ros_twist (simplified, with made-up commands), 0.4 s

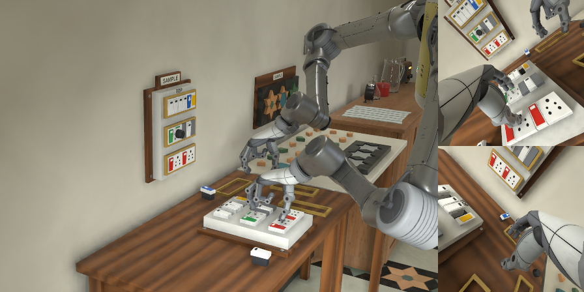R 544 -119 99, 0 0 -100, 100 0 0, 59, tips 12 13 134, 26 88 135, 7 88 135, -11 43 71. L 474 118 77, 16 -5 -99, -95 25 -17, 69, tips 12 -9 134, 26 -93 136, 7 -94 135, -11 -43 71. Camera 269 1413 647, 25 -92 -29, -96 -26 2

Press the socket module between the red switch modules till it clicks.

right_twist: {linear: {x: -0.001, y: 0.000, z: 0.001}, angular: {x: 0.00, y: 0.00, z: 0.00}}
right_gripper: {position: 0.059}
right_thumb: {thumb_x: 0.000, thumb_y: 0.000, thumb_z: 0.000}
right_index: {index_x: 0.000, index_y: 0.000, index_z: 0.000}
right_middle: {middle_x: 0.000, middle_y: 0.000, middle_z: 0.000}
right_ring: {ring_x: 0.000, ring_y: 0.000, ring_z: 0.000}
left_twist: {linear: {x: -0.002, y: 0.000, z: -0.039}, angular: {x: 0.00, y: 0.00, z: 0.00}}
left_gripper: {position: 0.068}
left_thumb: {thumb_x: 0.000, thumb_y: 0.000, thumb_z: 0.000}
left_index: {index_x: 0.000, index_y: 0.000, index_z: 0.000}
left_middle: {middle_x: 0.000, middle_y: 0.000, middle_z: 0.000}
left_ring: {ring_x: 0.000, ring_y: 0.000, ring_z: 0.000}
